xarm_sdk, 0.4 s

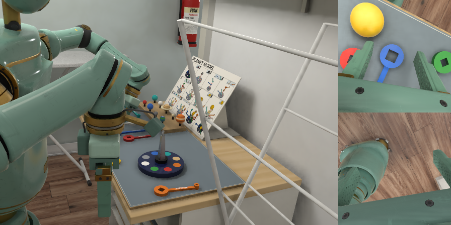R 338 -367 245, 0 0 -100, 0 -100 0, 110. L 358 362 67, -44 -25 -86, -48 88 0, 62. Base. Camera 353 -890 601, 16 92 -36, 99 -15 7
right.set_servo_cartesian([337.8, -367.2, 244.8, -180.0, -0.1, 0.0])
right.set_gripper_position(850)
left.set_servo_cartesian([358.3, 362.2, 66.6, -179.9, -30.4, -151.2])
left.set_gripper_position(480)
base.move(0.0, 0.0, 0.0)

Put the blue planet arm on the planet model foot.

right.set_servo_cartesian([338.1, -367.3, 244.6, -180.0, -0.1, 0.0])
left.set_servo_cartesian([358.0, 362.3, 28.8, -179.9, -30.3, -151.2])
base.move(0.1, -0.1, 0.0)
